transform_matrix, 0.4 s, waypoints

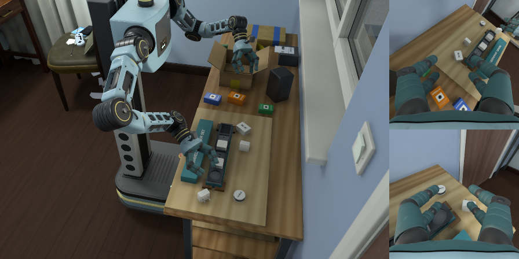R 384 -416 137, 73 -55 -41, -61 -79 -3, 52, tips 19 -34 131, 19 34 131, -19 34 131, -19 -34 131. L 468 91 252, 33 -67 -66, -77 -60 21, 59, tips 19 37 131, 19 -38 131, -19 -38 131, -19 38 131. Base. Camera 500 -1156 1045, -16 71 -69, 98 22 0
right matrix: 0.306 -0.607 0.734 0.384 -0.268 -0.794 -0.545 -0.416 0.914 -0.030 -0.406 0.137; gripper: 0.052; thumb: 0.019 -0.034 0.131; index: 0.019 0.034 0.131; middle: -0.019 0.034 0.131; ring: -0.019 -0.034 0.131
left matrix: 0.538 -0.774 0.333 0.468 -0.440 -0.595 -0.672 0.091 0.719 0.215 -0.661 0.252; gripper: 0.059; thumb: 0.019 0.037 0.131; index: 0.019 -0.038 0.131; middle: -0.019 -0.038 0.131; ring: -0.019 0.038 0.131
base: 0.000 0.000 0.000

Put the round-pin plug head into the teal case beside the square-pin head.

right matrix: 0.320 -0.735 0.598 0.381 -0.355 -0.678 -0.644 -0.470 0.878 -0.007 -0.478 0.111; middle: -0.019 0.035 0.131
left matrix: 0.644 -0.669 0.371 0.493 -0.535 -0.741 -0.406 0.022 0.546 0.063 -0.835 0.164; gripper: 0.058; index: 0.019 -0.037 0.131; middle: -0.019 -0.037 0.131; ring: -0.019 0.037 0.131
